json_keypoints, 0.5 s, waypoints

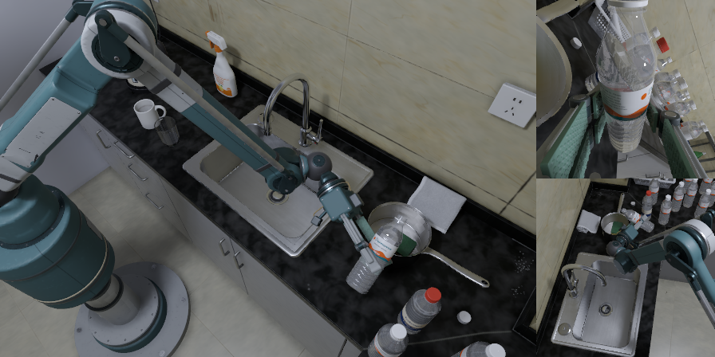R 587 -832 937, -33 -91 -25, -59 0 80, 57. Camera 152 -939 1850, 40 44 -80, 68 -73 -7
{"arm": {"points": [627.4, -722.8, 967.6, 610.3, -831.6, 906.2, 564.3, -831.9, 968.5]}}

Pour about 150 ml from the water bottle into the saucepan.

{"arm": {"points": [629.5, -721.8, 967.4, 609.0, -830.7, 909.0, 567.6, -830.7, 968.2]}}
